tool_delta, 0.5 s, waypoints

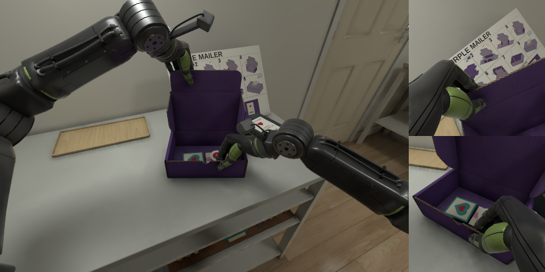R 44 399 387, -52 85 -11, -21 -1 98, 0, tips 14 41 124, 17 53 124, 3 51 125, -13 48 122, -27 51 109. L -39 201 525, 25 93 26, 1 27 -96, 0, tips 16 -38 124, 22 -50 126, 3 -50 124, -13 -50 122, -27 -52 109. Base. Head 13 37. Camera 458, 0 61 79, 100 0 0

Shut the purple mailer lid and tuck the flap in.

R500500500500501501500t505535482i503483492m502491494r501496498l497500500 L498524503534499509501t504468484i497519491m501506497r501505497l501503499 B500500500 E500500
